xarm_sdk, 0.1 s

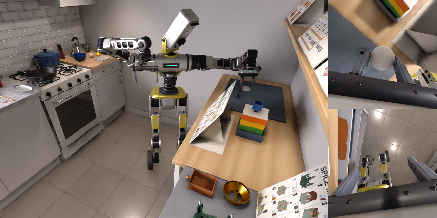R 364 -173 1185, 0 0 -100, 0 -100 0, 110. L 290 483 1088, 20 -1 -98, -2 -100 0, 52. Base. Camera 1391 -141 1632, -84 6 -53, 7 100 0
right.set_servo_cartesian([364.4, -172.9, 1184.8, -180.0, -0.1, 0.0])
right.set_gripper_position(850)
left.set_servo_cartesian([289.6, 482.8, 1088.0, 179.9, -11.4, -1.2])
left.set_gripper_position(402)
base.move(0.0, 0.0, 0.0)

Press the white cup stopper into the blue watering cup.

right.set_servo_cartesian([364.4, -172.9, 1184.8, -179.9, 0.0, 0.0])
left.set_servo_cartesian([348.8, 476.6, 1111.5, 179.9, -12.1, 2.3])
left.set_gripper_position(325)
